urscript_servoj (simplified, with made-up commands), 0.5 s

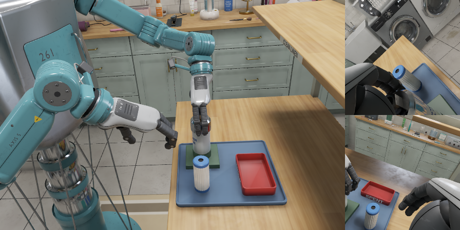R joints 16 28 -9 130 41 -88 36, 421 -166 1035, -3 40 -91, 99 10 1, 64, tips 15 7 125, 21 86 126, 4 87 125. L joints 53 26 -58 86 70 -64 -31, 483 58 937, 0 1 -100, -25 97 1, 67, tips 15 -5 125, 22 -88 125, 4 -88 125. Torso joints 395. Base. Camera 621 -611 1378, -26 82 -51, 96 26 -9
right: servoj([0.2809, 0.4809, -0.1629, 2.2750, 0.7075, -1.5387, 0.6222])
right: rq_move(84)
right: set_thumb([0.015, 0.007, 0.125])
right: set_index([0.021, 0.086, 0.126])
right: set_middle([0.004, 0.087, 0.125])
left: servoj([0.9201, 0.4494, -1.0184, 1.4976, 1.2298, -1.1245, -0.5456])
left: rq_move(76)
left: set_thumb([0.015, -0.005, 0.125])
left: set_index([0.022, -0.088, 0.125])
left: set_middle([0.004, -0.088, 0.125])
set_torso([0.395])
set_base([0.000, 0.000, 0.0000])

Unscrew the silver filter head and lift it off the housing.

right: servoj([0.2815, 0.4804, -0.1639, 2.2763, 0.7064, -1.5398, 0.6232])
right: rq_move(83)
right: set_index([0.021, 0.086, 0.125])
right: set_middle([0.004, 0.086, 0.125])
left: servoj([1.1702, 0.1201, -1.1010, 0.7747, 1.5951, -1.6292, -1.7550])
left: rq_move(114)
left: set_thumb([0.015, -0.010, 0.125])
left: set_index([0.021, -0.084, 0.126])
left: set_middle([0.004, -0.085, 0.125])
